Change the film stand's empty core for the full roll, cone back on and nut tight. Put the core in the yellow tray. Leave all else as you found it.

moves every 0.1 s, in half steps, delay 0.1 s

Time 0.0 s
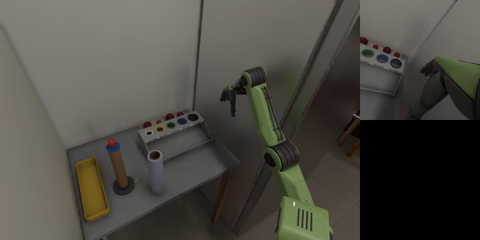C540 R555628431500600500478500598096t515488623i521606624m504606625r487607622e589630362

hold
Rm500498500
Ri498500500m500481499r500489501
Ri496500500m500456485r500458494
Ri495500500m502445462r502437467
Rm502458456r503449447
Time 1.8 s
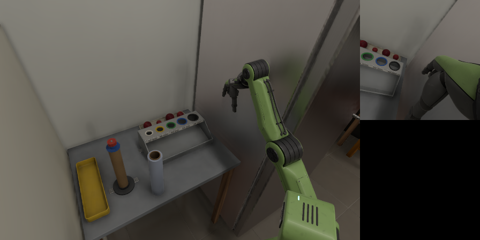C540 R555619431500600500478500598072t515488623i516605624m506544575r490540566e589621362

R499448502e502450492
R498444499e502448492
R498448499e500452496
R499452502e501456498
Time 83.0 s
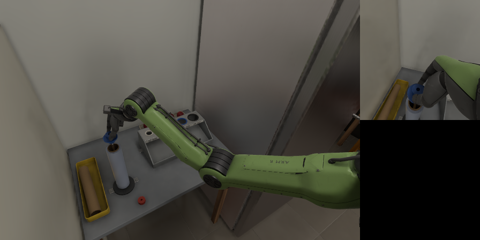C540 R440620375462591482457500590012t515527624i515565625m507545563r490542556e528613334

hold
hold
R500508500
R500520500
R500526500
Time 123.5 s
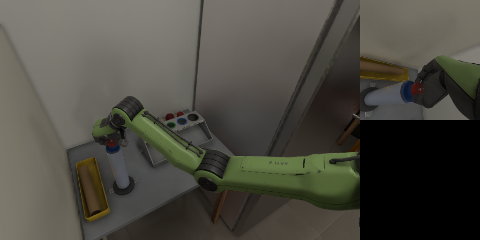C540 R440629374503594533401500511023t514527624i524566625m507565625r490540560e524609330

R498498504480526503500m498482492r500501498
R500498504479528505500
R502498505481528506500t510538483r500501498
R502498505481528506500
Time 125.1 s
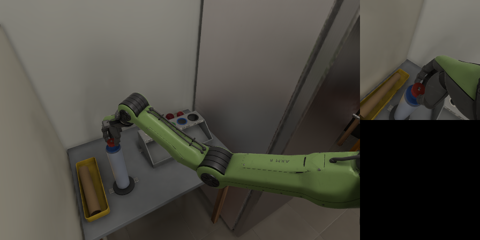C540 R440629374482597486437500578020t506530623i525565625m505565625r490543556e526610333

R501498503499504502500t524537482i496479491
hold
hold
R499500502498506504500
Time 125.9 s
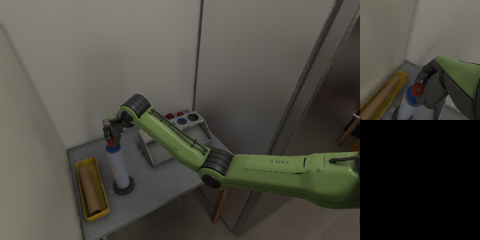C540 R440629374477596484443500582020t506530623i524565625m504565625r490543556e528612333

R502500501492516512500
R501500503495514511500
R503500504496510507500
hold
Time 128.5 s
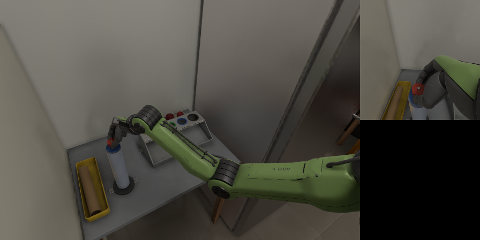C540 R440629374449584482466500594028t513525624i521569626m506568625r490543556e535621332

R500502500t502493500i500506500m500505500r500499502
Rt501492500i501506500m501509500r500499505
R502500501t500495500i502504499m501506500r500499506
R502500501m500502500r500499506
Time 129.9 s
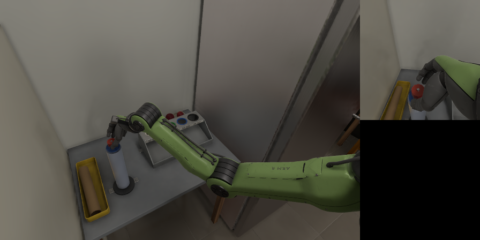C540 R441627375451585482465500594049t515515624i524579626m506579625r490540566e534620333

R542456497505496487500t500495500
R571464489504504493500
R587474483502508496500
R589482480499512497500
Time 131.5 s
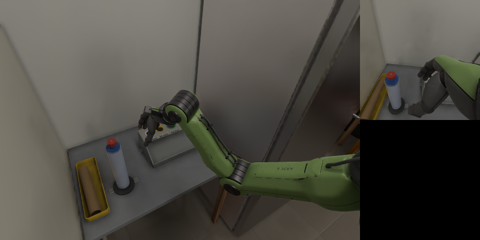C540 R471614369459590489473500596070t515504624i524589626m506589625r490540566e545627337

hold
hold
hold
hold
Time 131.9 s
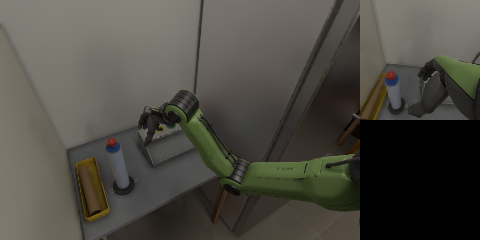C540 R471614369459590489473500596070t515504624i524589626m506589625r490540566e545627337

done
